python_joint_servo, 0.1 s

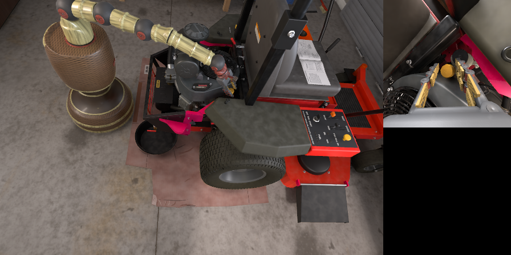R joints 19 81 3 20 18 48 -171, 993 -270 666, 53 6 -85, -50 -79 -37, 47. Torso joints 18. Camera 613 -1182 1727, 10 51 -86, 99 -1 11
arm.servo_j([0.338, 1.413, 0.056, 0.341, 0.318, 0.834, -2.991])
arm.gripper.move(0.047)
torso.move(0.018)

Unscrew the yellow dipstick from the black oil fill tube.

arm.servo_j([0.334, 1.427, 0.040, 0.334, 0.293, 0.845, -2.974])
arm.gripper.move(0.056)
